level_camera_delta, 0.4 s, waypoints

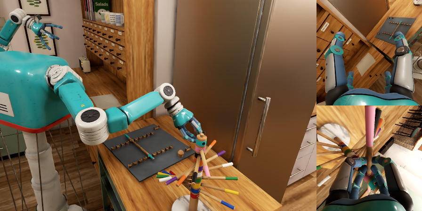R 161 454 720, 62 74 -26, 43 -60 -68, 15, tips 0 -15 123, 15 0 124, 0 13 123, -13 0 123. L -618 173 1354, 83 55 11, 22 -14 -97, 126, tips 0 73 123, 73 0 123, 0 -73 123, -73 0 123. Base. Camera 1628, 1 41 91, 100 -2 0

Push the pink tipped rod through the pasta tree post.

R500500500500500500518t500488499i512500499m500513500r486500500 L500500500 B500500500
